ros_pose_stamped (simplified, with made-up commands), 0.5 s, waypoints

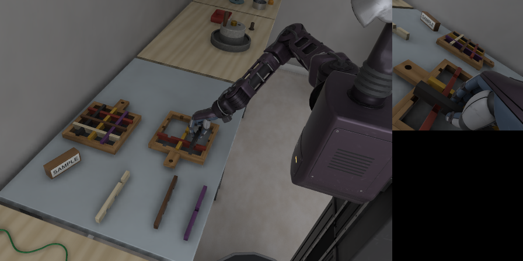R 409 -232 908, 4 21 -98, 100 -2 4, 7, tips 13 30 104, 20 50 105, 6 49 106, -8 33 50, -17 31 48. Base. Camera 244 556 1653, 16 -73 -67, -95 -30 10
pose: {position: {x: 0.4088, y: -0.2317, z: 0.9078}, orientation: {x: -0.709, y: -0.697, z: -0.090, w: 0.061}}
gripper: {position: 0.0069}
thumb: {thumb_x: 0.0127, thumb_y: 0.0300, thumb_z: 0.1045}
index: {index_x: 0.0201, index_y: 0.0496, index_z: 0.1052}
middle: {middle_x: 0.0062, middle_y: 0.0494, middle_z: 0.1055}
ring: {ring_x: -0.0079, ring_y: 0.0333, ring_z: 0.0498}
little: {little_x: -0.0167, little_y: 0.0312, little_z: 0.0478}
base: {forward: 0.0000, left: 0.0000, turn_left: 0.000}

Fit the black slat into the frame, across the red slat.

pose: {position: {x: 0.4097, y: -0.2314, z: 0.8981}, orientation: {x: -0.713, y: -0.695, z: -0.081, w: 0.053}}
gripper: {position: 0.0000}
thumb: {thumb_x: 0.0145, thumb_y: 0.0473, thumb_z: 0.0982}
index: {index_x: 0.0185, index_y: 0.0413, index_z: 0.1023}
middle: {middle_x: 0.0051, middle_y: 0.0399, middle_z: 0.1013}
ring: {ring_x: -0.0080, ring_y: 0.0334, ring_z: 0.0493}
little: {little_x: -0.0161, little_y: 0.0312, little_z: 0.0482}
